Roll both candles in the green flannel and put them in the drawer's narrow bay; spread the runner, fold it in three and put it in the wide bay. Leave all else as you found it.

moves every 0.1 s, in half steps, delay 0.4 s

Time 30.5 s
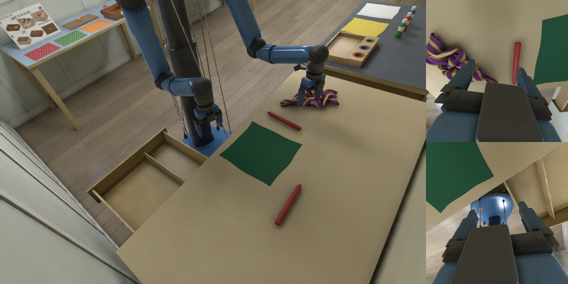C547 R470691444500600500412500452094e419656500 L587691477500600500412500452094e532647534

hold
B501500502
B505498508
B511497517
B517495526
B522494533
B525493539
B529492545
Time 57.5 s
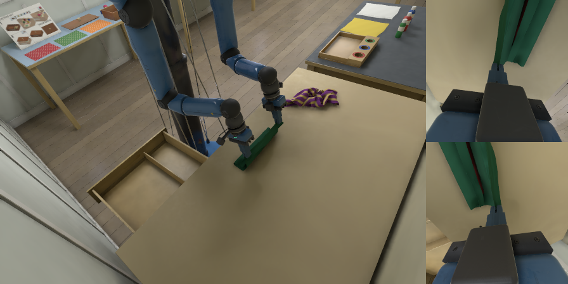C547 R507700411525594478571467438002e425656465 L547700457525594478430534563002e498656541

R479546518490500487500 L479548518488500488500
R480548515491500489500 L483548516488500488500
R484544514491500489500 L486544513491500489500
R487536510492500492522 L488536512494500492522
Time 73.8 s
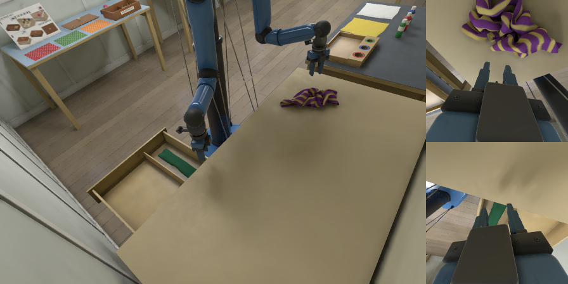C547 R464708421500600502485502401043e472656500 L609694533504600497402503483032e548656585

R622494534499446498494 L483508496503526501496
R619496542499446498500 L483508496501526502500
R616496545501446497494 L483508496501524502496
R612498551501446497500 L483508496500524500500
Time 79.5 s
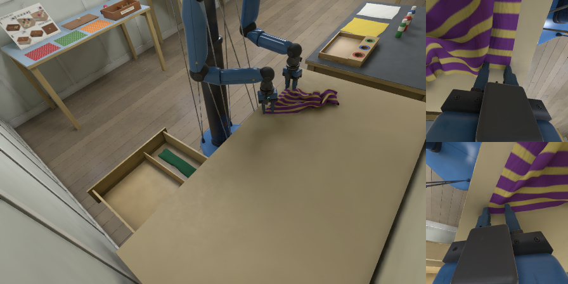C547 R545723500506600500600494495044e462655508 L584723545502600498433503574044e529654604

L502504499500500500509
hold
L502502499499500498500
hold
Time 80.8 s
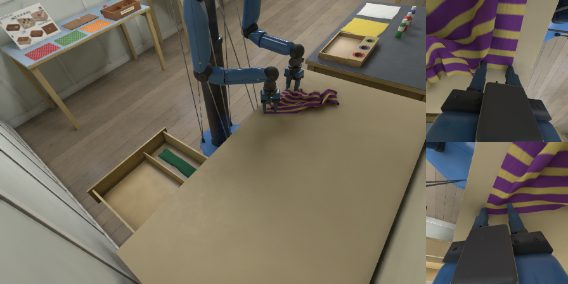C547 R546723500501600500600499495044e467656508 L585723544500600500433500574043e531654602

R508504499500500500490 L507504495500500500490
R510504498500500500490 L508504492500500500490
R511504500500500500490 L508504492502500499490
R511504500500500500490 L508504492502500499490
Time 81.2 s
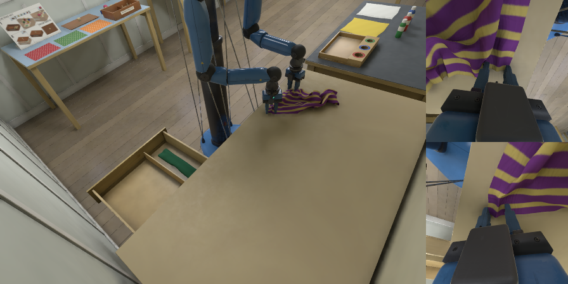C547 R548723500500600500600500495034e469656507 L586723543500600500433500574033e532655601

R508504499500500500490 L507504495500500500493
R506504499500500500493 L505504496500500500493
R506504499500500500493 L503504497
hold
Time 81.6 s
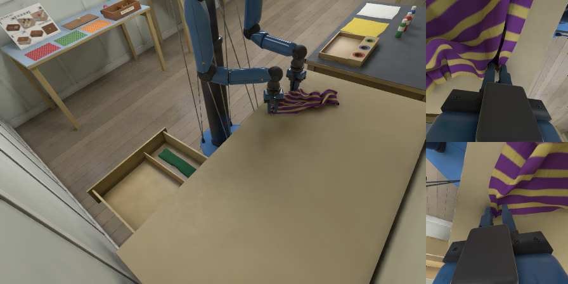C547 R550723499500600500600500495017e471656507 L587723542500600500433500574013e533655600

L504504498
hold
hold
hold
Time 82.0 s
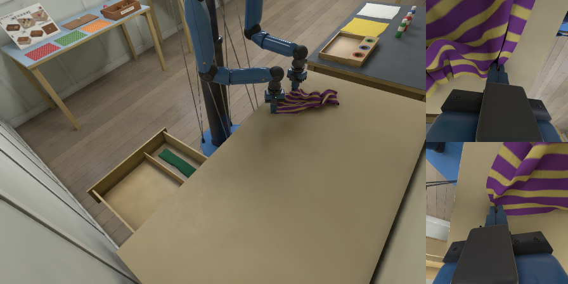C547 R551723499500600500600500495005e472656507 L588723541500600500433500574004e534655599

R502480499 L502482499
R502458499 L502458499
R502450499500500500495 L502448499500500500495
R500454500 L500454500
R498470501 L498472501
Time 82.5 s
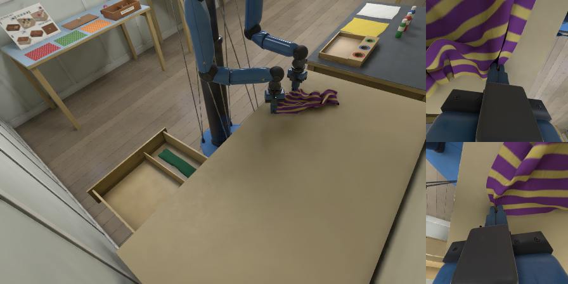C547 R551722499500600500600500495004e472656507 L588722541500600500433500574003e534655599

L498490501
hold
hold
hold
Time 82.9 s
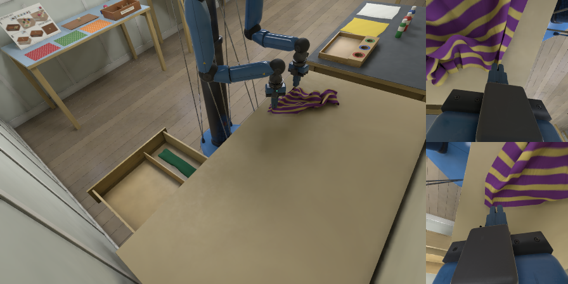C547 R551713499500600500600500495004e472656507 L589713541500600500433500574001e534655599

hold
R496502502500512500511
R495506502500526500526
R495510502500534500500
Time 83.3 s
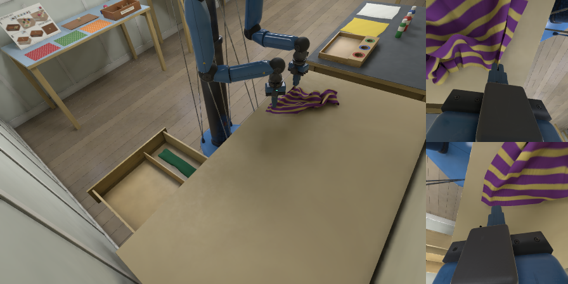C547 R551712499500600500600500495000e472656507 L589712541500600500433500574001e534655599

R493510503500538500540
R493510505500538500500
R495514504500536500535
R496528502500528500500
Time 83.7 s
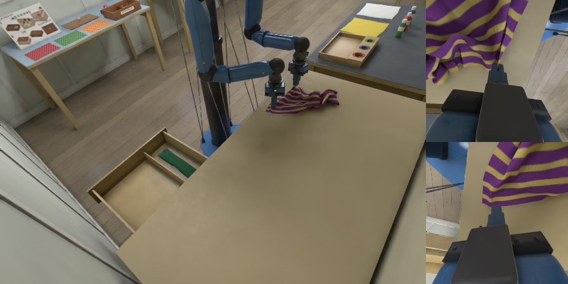C547 R551713500500600500598500482000e471656507 L588712541500600500433500574001e534655599

R496540502500516500500
R498536501
R500526500500500500492
R504514498500500500500
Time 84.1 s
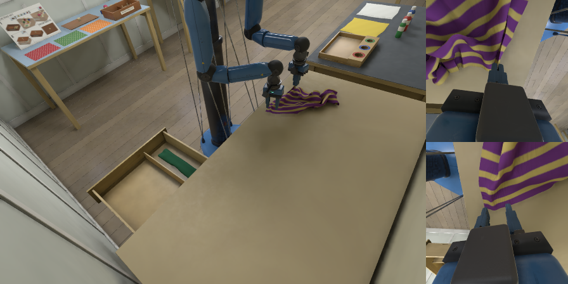C547 R549716500500600500590500456044e470656507 L588712541500600500433500574001e534655599

R507504495500500500485
R508504494
R508504494500500500490
R507504495500500500490
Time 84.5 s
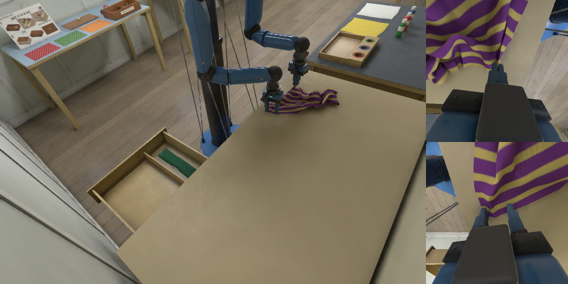C547 R549723501500600500588500452044e470656507 L588712541500600500433500574001e534655599

R507504495500500500490
R507504497500500500490
R509504496500500500491
R507504495500500500495
